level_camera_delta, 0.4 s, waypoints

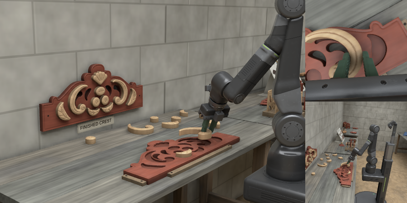R 224 461 1606, -19 90 39, 90 0 44, 26. Base. Camera 533, 0 21 98, 100 -1 0

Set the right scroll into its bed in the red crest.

R498500500500500500475
